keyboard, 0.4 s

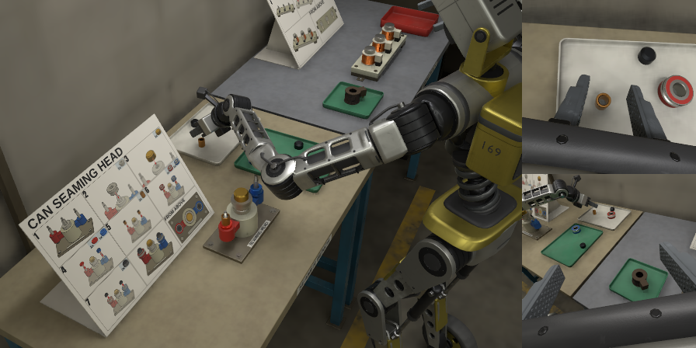R 478 681 1502, -93 34 -12, -16 -9 98, 110. L -185 939 1316, -55 68 49, 66 0 75, 44. Base. Camera 1004, -1 65 76, 100 1 0

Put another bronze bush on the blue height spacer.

L> f34 s2 x13
